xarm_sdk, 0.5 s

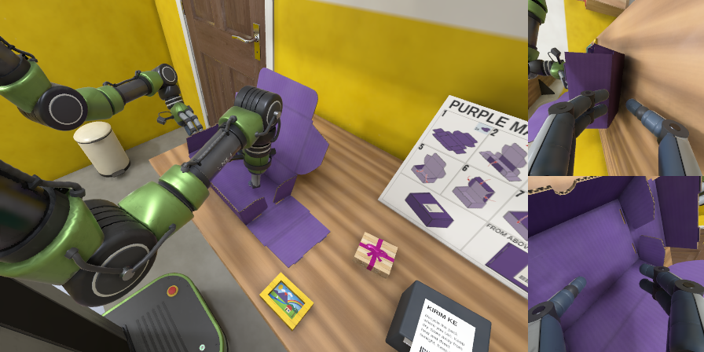R 517 -19 901, 16 59 -79, 32 72 61, 74, tips 0 -51 146, 12 40 147, -12 40 147. L 487 227 878, 0 -94 -34, 0 34 -94, 24, tips 0 23 146, 12 -18 147, -12 -19 147. Base. Camera 247 -448 1371, 42 56 -71, 78 -63 -3
right.set_servo_cartesian([516.7, -18.6, 901.2, 142.3, -4.5, 159.4])
right.set_gripper_position(500)
right.move_thumb(0.0, -50.9, 145.6)
right.move_index(11.5, 40.4, 146.9)
right.move_middle(-11.5, 40.3, 146.8)
left.set_servo_cartesian([487.2, 226.8, 878.4, -110.0, 0.0, -180.0])
left.set_gripper_position(163)
left.move_thumb(0.0, 22.8, 145.6)
left.move_index(11.5, -18.4, 146.8)
left.move_middle(-11.5, -18.7, 146.5)
base.move(0.0, 0.0, 0.0)

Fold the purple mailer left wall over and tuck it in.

right.set_servo_cartesian([518.1, -55.3, 931.8, 118.4, -46.4, 140.0])
right.set_gripper_position(441)
right.move_thumb(0.0, -41.9, 145.6)
right.move_index(11.5, 40.7, 146.9)
right.move_middle(-11.5, 40.6, 146.8)
left.set_servo_cartesian([487.8, 225.5, 869.2, -113.7, 0.2, -180.0])
left.set_gripper_position(130)
left.move_thumb(0.0, 18.9, 145.3)
left.move_index(11.5, -17.7, 146.9)
left.move_middle(-11.5, -18.3, 146.7)
base.move(-0.1, 0.1, 0.0)
